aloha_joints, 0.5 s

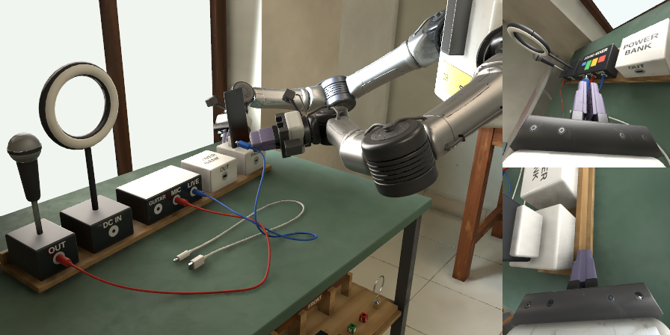R joints 48 24 -41 68 86 -69 141, 648 -119 43, 15 75 -65, 88 -40 -26, 0. L joints 69 41 -94 122 -12 -88 -143, 559 160 161, 98 11 -19, -10 -53 -84, 5. Torso joints 252. Base. Camera 526 1212 529, 4 -92 -38, -100 -4 0
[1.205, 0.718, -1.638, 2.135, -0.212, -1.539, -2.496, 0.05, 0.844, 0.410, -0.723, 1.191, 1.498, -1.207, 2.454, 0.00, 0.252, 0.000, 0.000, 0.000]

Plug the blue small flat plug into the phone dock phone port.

[1.122, 0.489, -1.764, 2.112, -0.328, -1.704, -2.600, 0.00, 0.844, 0.411, -0.722, 1.192, 1.498, -1.207, 2.454, 0.00, 0.252, 0.000, 0.000, 0.000]
